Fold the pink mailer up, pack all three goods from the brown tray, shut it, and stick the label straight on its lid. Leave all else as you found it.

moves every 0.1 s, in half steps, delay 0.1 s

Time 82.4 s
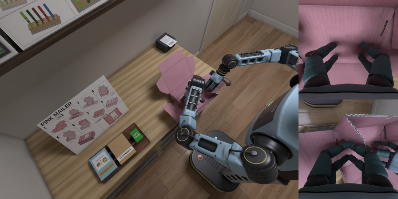C563 R579733384460586469434449445000t518496629i519505630m481506630r481497630e677679401 L547740370494600507424500435054t518535631i519465631m481465631r481535631e529683293

R560484525496500527500t500506497i500488494m500490494r500510494
R555484524494500526500t500499500i500498499m500500499r500500499 Lt501500500
Ri500499499m500501499
Li500497500
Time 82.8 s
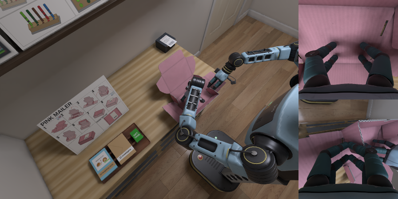C563 R585731386452582467439443445000t518494629i519505630m481507629r481496630e688672400 L547740370494600507424500435054t518535631i519465631m481465631r481535631e529683293

Lt500499500
Rt500497501i500503501m500503501r500496501
Rm500504502
Rt500493501i500507501m500507502r500492502
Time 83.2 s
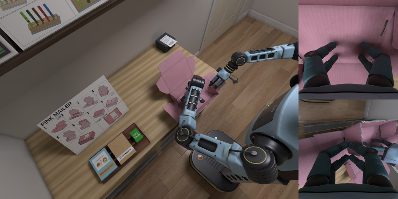C563 R587731387449579466442439446000t518492630i519507630m481510629r481495630e690671400 L547740370494600507424500435054t519535631i519465631m481465631r481535631e529683293

R522496502507500495500t500481501i500521501m500517501r500479501 Li500498501
R552490506513500487500t500477500i500524500m500520500r500476500
R553470514521502474500t500483500i500519500m500516500r500481500 Lt500500501i500498502
R524446524526502462500
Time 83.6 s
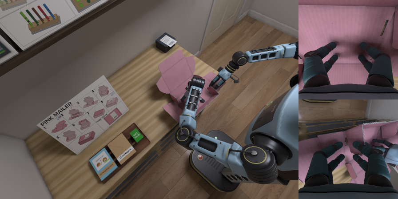C563 R589730388450580468441441445022t518480631i519518632m481520631r481482632e692668400 L547740370494600507424500435054t519535631i519465630m481465631r481535631e529683293

R483430530531504453500t500499500i500503500m500503500r500497500
R454424535533504447500
R421438531535504444500
R392458526536502439500i500499500 Li500497501
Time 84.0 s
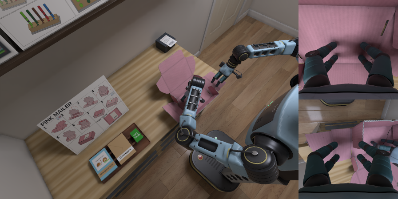C563 R592721393471594483429467438047t518468631i519532631m481531631r481469631e684669403 L547740370494600507424500435054t519535631i519465631m481465631r481535631e529683293

R396476514529502451500t500501500m500499500
R432486504520500469500
Ri500499500r500501500 Li500497501
R494496498504500495500
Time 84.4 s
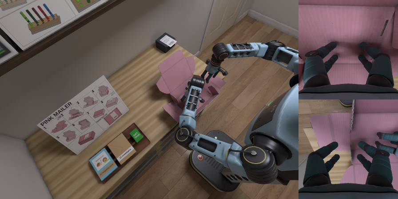C563 R577716397499600498423498437046t518469631i519531631m481531631r481469631e653674406 L547740370494600507424500435054t519535631i519465631m481465631r481535631e529683293

hold
hold
hold
R486520501
